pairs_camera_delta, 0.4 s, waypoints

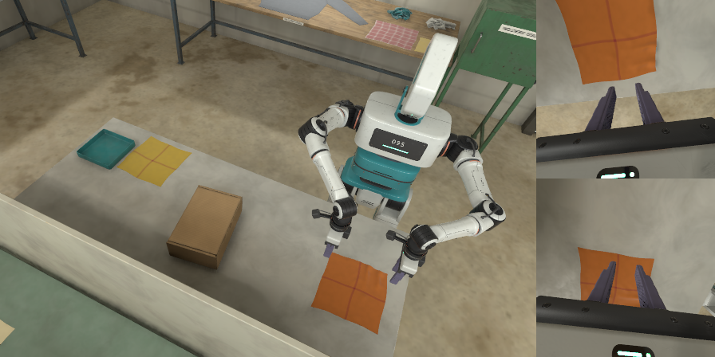R 227 263 1317, -7 65 76, 39 -68 62, 38. L 457 347 1267, -7 65 75, 39 -68 62, 38. Base. Camera 1327, 7 -65 -75

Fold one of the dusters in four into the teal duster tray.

R: position x=+1 y=+0 z=+0 rotation rx=+0.0 ry=-0.3 rz=-0.4 | L: position x=+2 y=+0 z=+0 rotation rx=+0.0 ry=-0.4 rz=-0.4 | base forward=+1 left=+0 turn_left=-1.0
